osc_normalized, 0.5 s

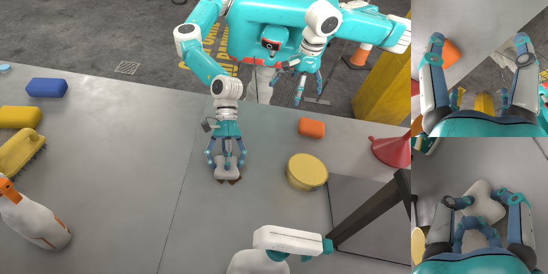R 755 -124 17, 72 17 -67, -66 -15 -74, 0, tips 0 -21 123, 33 0 124, 0 -17 79, -33 0 124. L 486 47 120, 0 0 -100, 0 -100 0, 126, tips 0 73 123, 73 0 123, 0 -73 123, -73 0 123. Camera 1163 -136 595, -65 -8 -76, -19 98 5

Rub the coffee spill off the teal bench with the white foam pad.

[0.122, 0.256, 0.000, 0.000, 0.000, 0.000, 0.99, 0.000, 0.000, 0.000, 0.000, 0.000, 0.000, 0.000, 0.000, 0.000, 0.000, 0.000, 0.000, 0.000, 0.000, 0.000, 0.000, 0.000, 0.000, -1.00, 0.000, 0.000, 0.000, 0.000, 0.000, 0.000, 0.000, 0.000, 0.000, 0.000, 0.000, 0.000]
